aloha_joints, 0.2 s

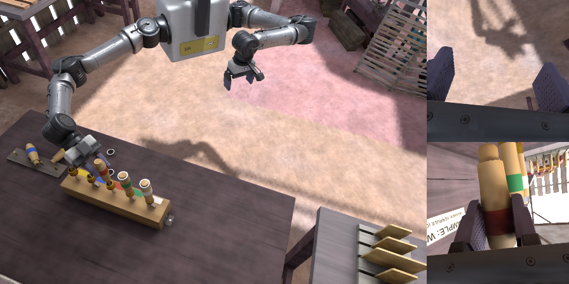R joints 70 76 -61 70 121 -51 -47, 605 -588 239, 75 41 -52, -47 88 1, 32. L joints 104 18 -85 103 105 -96 86, 448 3 277, 0 0 -100, 0 -100 0, 94. Torso joints 261. Base. Camera 1151 -518 983, -53 32 -79, 45 89 6
[1.810, 0.321, -1.487, 1.794, 1.829, -1.673, 1.497, 1.00, 1.227, 1.318, -1.072, 1.230, 2.119, -0.898, -0.814, 0.34, 0.261, 0.000, 0.000, 0.000]

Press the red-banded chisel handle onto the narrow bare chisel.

[1.810, 0.321, -1.487, 1.795, 1.830, -1.673, 1.498, 1.00, 1.214, 1.318, -1.074, 1.232, 2.116, -0.892, -0.820, 0.00, 0.261, 0.000, 0.000, 0.000]
